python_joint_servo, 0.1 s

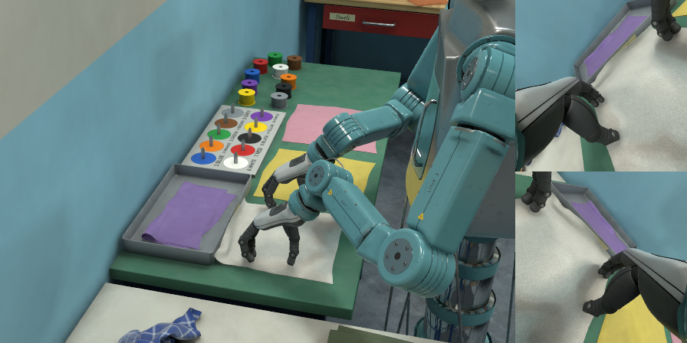R joints 20 13 -57 105 -13 -86 60, 393 -50 21, 0 -5 -100, 100 -5 0, 64, tips 15 7 125, 21 86 126, 4 86 125. L joints 22 33 -56 113 0 -75 59, 402 142 21, 0 4 -100, -100 5 0, 64, tips 15 -8 124, 22 -87 126, 4 -87 125. Torso joints 389. Base. Camera 229 1361 917, 15 -86 -49, -98 -18 2
right.servo_j([0.348, 0.235, -1.003, 1.833, -0.224, -1.499, 1.050])
right.gripper.move(0.064)
right.move_thumb(0.015, 0.007, 0.125)
right.move_index(0.021, 0.086, 0.126)
right.move_middle(0.004, 0.086, 0.125)
left.servo_j([0.377, 0.578, -0.981, 1.974, 0.007, -1.316, 1.022])
left.gripper.move(0.064)
left.move_thumb(0.015, -0.008, 0.124)
left.move_index(0.022, -0.087, 0.126)
left.move_middle(0.004, -0.087, 0.125)
torso.move(0.389)
base.move(0.000, 0.000, 0.000)

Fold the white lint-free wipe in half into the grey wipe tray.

right.servo_j([0.347, 0.236, -1.003, 1.830, -0.225, -1.494, 1.051])
right.gripper.move(0.063)
right.move_thumb(0.015, 0.008, 0.125)
left.servo_j([0.374, 0.581, -0.980, 1.973, 0.005, -1.309, 1.024])
left.move_thumb(0.015, -0.007, 0.124)
left.move_index(0.022, -0.086, 0.126)
